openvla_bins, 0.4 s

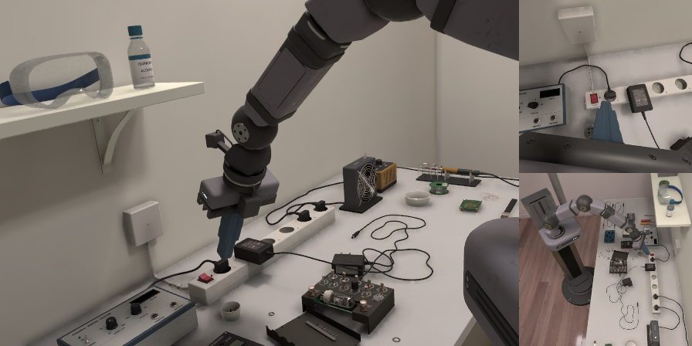R -63 142 899, -21 78 59, 84 -17 52, 0. Camera 1161, -10 -95 -28

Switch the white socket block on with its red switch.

95 144 138 143 80 117 0
